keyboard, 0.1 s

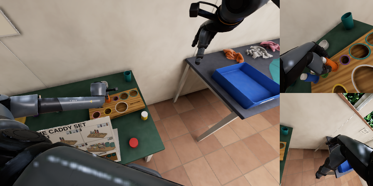R 220 234 382, 0 100 0, 28 0 96, 96, tips 17 -13 122, 29 106 123, 6 107 125, -18 107 121. L -238 636 472, 0 100 -1, 37 -1 -93, 25, tips 16 -26 123, 25 -67 124, 6 -67 124, -14 -42 57. Base. Head 16 52. Camera 731, 0 79 62, 100 0 0

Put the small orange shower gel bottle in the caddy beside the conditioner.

L> f3 x15
